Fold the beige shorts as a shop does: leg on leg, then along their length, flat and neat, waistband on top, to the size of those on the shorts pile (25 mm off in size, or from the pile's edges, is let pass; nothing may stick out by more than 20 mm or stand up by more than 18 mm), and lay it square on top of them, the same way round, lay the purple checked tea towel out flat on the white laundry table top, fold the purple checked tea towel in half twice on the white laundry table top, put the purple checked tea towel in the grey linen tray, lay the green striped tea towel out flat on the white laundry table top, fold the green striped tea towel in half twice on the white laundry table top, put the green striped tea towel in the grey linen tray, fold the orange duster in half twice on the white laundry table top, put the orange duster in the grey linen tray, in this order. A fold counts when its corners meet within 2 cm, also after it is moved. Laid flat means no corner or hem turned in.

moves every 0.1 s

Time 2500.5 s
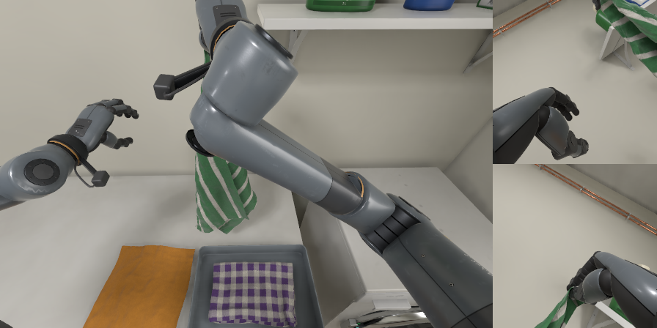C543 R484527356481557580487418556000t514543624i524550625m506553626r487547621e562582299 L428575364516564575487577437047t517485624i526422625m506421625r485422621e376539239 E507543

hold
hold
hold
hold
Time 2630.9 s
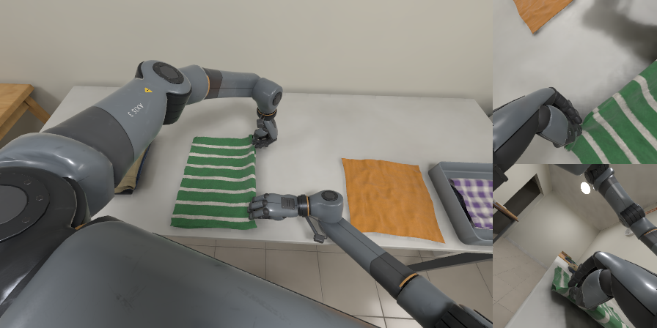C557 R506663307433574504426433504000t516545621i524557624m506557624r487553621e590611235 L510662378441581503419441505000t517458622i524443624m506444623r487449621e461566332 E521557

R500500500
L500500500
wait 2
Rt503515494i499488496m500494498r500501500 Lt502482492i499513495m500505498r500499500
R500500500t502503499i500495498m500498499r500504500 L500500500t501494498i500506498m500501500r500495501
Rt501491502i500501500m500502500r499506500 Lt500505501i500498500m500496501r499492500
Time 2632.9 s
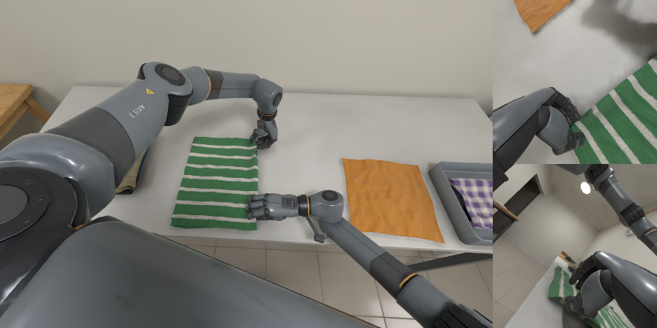C557 R507663307433574504426433504022t517528623i525566625m506566624r486566621e590611235 L511663378441581503419441505022t516473623i525434624m506434625r486434621e462567332 E521557

hold
Rt500498500i500502500m500502500r500502500 Lt500502500i500498500m500498500r500498500
R500501500t500497500i500503500m500503500r500503500 Lt500503500i500497500m500498500r500497500
Lm500498500
hold
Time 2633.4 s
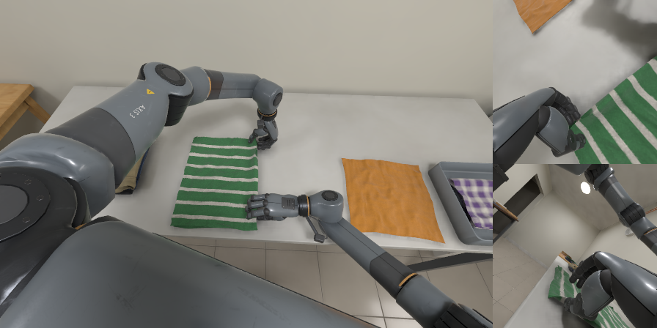C557 R507664307433574504426433504028t517525623i526569625m506569624r485569621e590611235 L511663378441581503419441505028t516475623i526431624m506431625r485431621e462567332 E521557

R501500500500499500500t500498500i500501500m500501500r500501500 Lt500502500i500498500m500498500r500498500
Rt500497500i500502500m500502500r500502500 L500500499t501503500i500498500m500497500r500498500
hold
L500501500i500499500r500499500
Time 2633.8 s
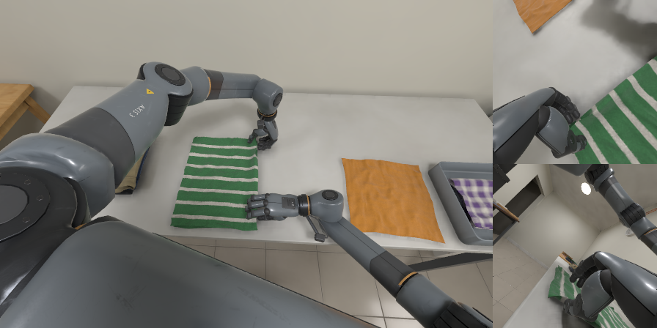C557 R507664307433574504426433504032t517522623i526571625m506571624r485571621e590611236 L511663378441581503419441504033t517478623i526429624m506428625r485429621e462567332 E521557

Rr500501500
hold
hold
R503499500 L503498500500500499500
R507498500 L507497500500500497500
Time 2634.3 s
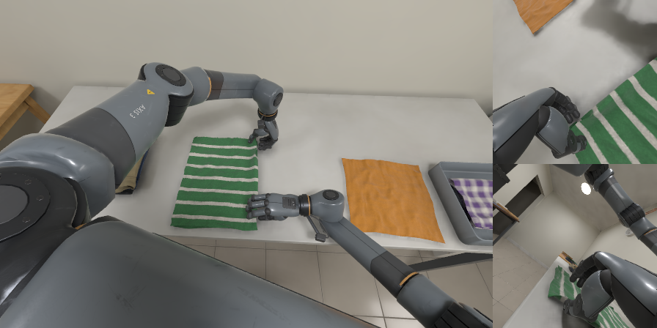C557 R508663307433574504426433504033t517522623i526571625m506572624r485572621e591611236 L512663378442582503419442505033t517478623i526429624m506428625r485428621e462567331 E521557

R510497499 L510496499499500495500
R512495499 L511495499499500493500
R512493499 L510493499500500492500
R510493499499501500500 L509492499500500492500i500499500
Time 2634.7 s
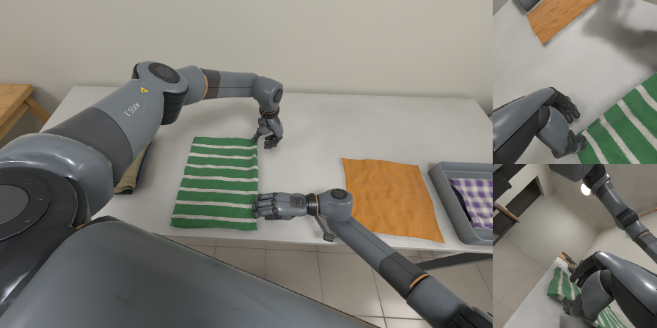C557 R512661307433574504426433504033t517522623i526571625m506572624r485572621e593609234 L516661377450586503414450505033t517478623i526429624m506428625r485428621e459567332 E521557

R508492500499501499500 L508491500499500492500i500500501
R507491500500500497500i500499500r500499500 L507491500499500492500i500499500
R507490500500500496500t500501500i500499500 L505490500500499491500t500496500i500502500m500501500
R506489499500500496500 L505489499500500491500t500499501i500501500
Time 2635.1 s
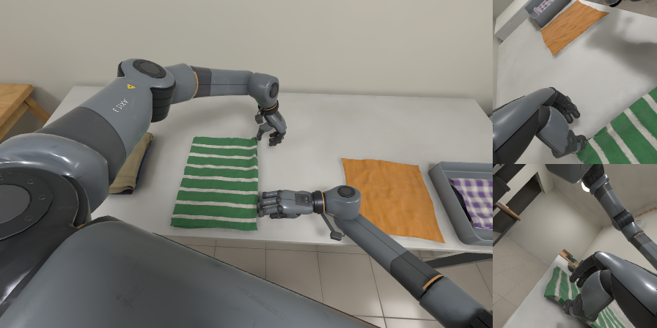C557 R516657306437577504423437505032t517522623i526570625m506572624r485571621e597607233 L520656377463593502407463505032t517477623i526429625m506428625r485428621e454566332 E521557

R505487499500500496500m500499500 L504487500500500491500t500498500i500503500
R505486500500499496500 L504486500499500491500t500501500i500499500
R504487500500499497500 L503487500499500492500i500499500
R502488500500500497500m500501500e506496498 L501489499499500493500i500499500r500501500
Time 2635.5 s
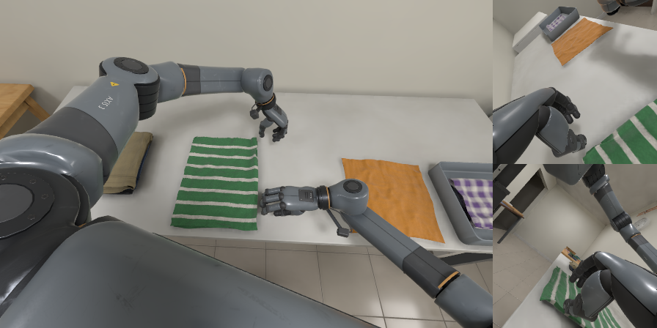C557 R518652306441581503419441504031t517523623i526570625m506571624r485571621e602603233 L522650377475597501403475505032t517477623i526429625m506429625r485428621e447565333 E521557

R501491500m500500501e504497498 L500491500500500495500e491495500
R500493499499500499500e503497500 L500493500500500497500
Rm500499500
R501499500500500500500 L500500500
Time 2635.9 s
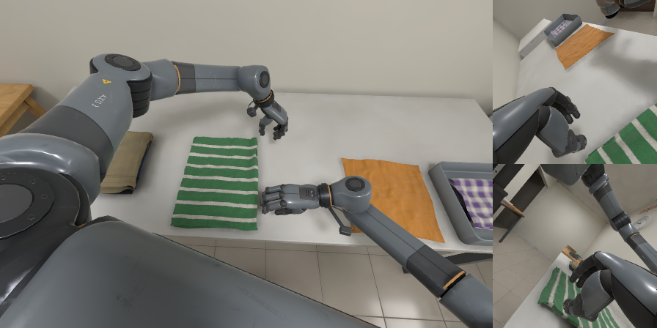C557 R518649306443582503418443505031t517523623i526570625m506571625r485571621e604602233 L522648377479598501402479506032t517477623i526429625m506429625r485429621e445563333 E521557

hold
hold
L492499500t500501500i500499500m500499500r500499500
L483498501t500503500i500497500m500497500r500497500
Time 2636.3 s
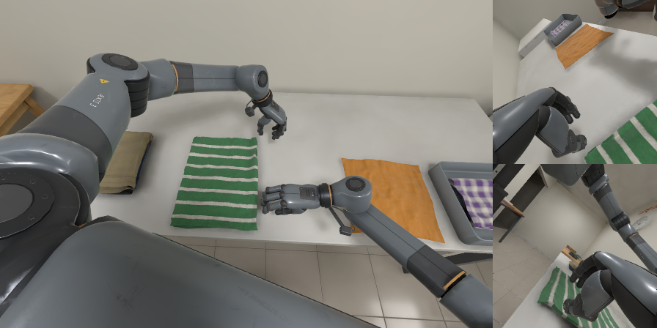C557 R519649306442582503418442505031t517523623i526570625m506570624r485571621e603602233 L520648377479598501402479505032t517478623i526429625m506429625r485429621e443563333 E521557

L473497503
R499500500 L466497504t500503500r500497500
L462497504500500501500t500504500i500497500m500497500r500496500
L462498503t500503500r500497500
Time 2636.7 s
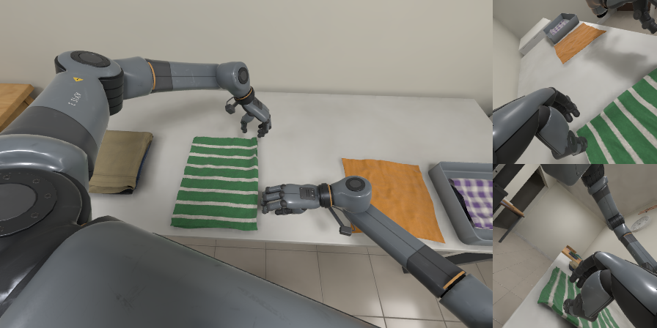C557 R519649306442582503418442505031t517523623i526570625m506570624r485571621e604602233 L505647379478598501403478505040t517481623i526425625m506425625r485425621e433561331 E521557

L464499504500500501500t500505500i500496500m500495500r500496500
L465500504500500501500t500502500i500498500m500498500r500498500
L464500505500500502500t500505500i500495500m500495500r500495500
L463500505t500502500i500498500m500498500r500498500
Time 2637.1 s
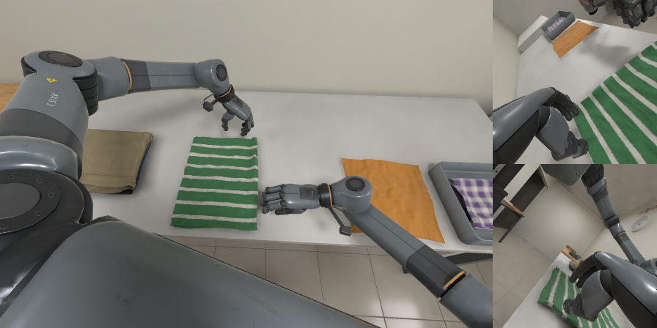C557 R519649306442582503418442505031t517523623i526570625m506570624r485571621e603602233 L489647381476597501403476505048t517486623i526421625m506421625r484421621e423559328 E521557

L464501505t500505500i500495500m500495500r500495500
L465502505500500501500t500502500i500498500m500498500r500498500
L464505505t500505500i500495500m500495500r500495500
L465507505500500501500t500502500i500498500m500499500r500498500
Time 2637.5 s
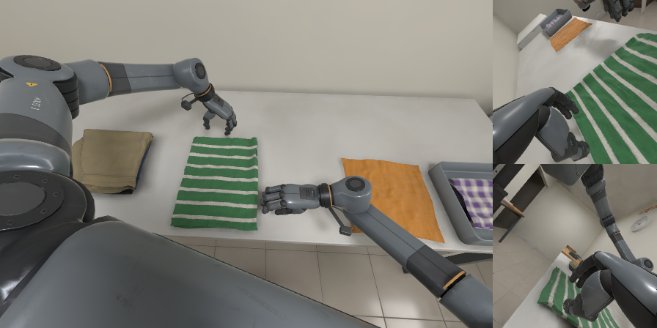C557 R519649306442582503418442505031t517523623i526570625m506570624r485571621e604602233 L473648384476597501403476505056t517489623i527417625m506416625r484417621e416559325 E521557

L465510505t500505500i500495500m500495500r500495500
L466511505500500501500t500502500i500498500m500498500r500498500
L465513506500500502500t500505500i500495500m500495500r500495500
L466514506t500502500i500498500m500498500r500499500
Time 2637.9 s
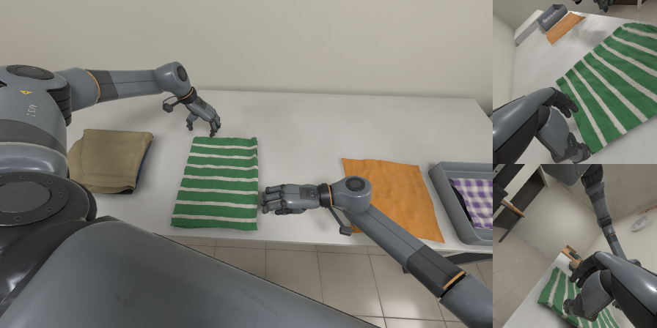C557 R519649306442582503418442505031t517523623i526570625m506570624r485571621e604602233 L460653386474597501404474505062t517492623i527414625m506414625r484413621e413561322 E521557

L470514505500500501500t500505500i500496500m500496500r500496500
L474512504t500502500i500498500m500498500r500498500
L481509503t500504500i500497500m500497500r500497500
L487507502t500502500r500498500
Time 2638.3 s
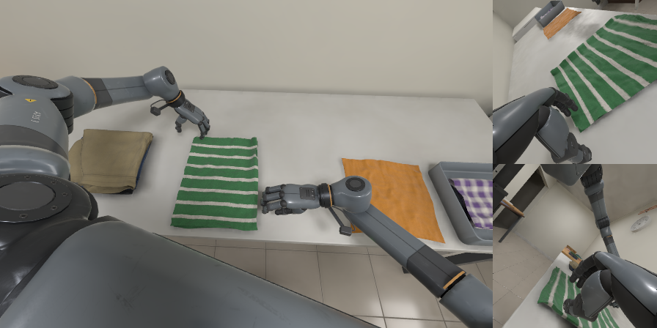C557 R519649306442582503418442505031t517523623i526570625m506570624r485571621e604602233 L448658388474597501404474505071t517497623i528410625m506410625r484410621e412565320 E521557

L493504501500500501500
hold
hold
hold
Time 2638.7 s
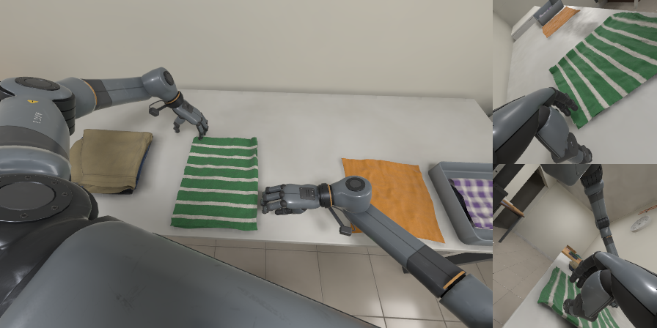C557 R519649306442582503418442505031t517523623i526570625m506570624r485571621e604602233 L447659388473596501404473506072t517498623i528409625m506409625r483409621e412565320 E521557

L500501501
L500503501
L500505502
L500506503
